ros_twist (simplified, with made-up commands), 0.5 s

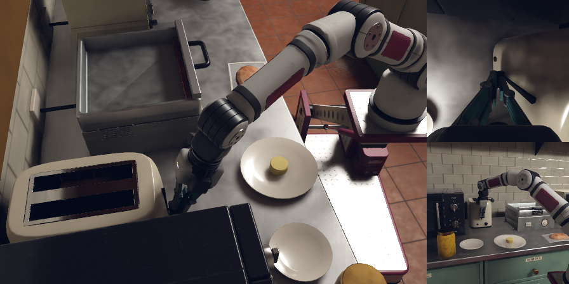R 622 -628 127, 7 -37 -93, 14 -92 37, 4. Camera 1100 -551 881, -65 0 -76, 0 100 -1

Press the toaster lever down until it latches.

twist: {linear: {x: 0.000, y: -0.001, z: -0.022}, angular: {x: 0.00, y: 0.00, z: 0.00}}
gripper: {position: 0.007}
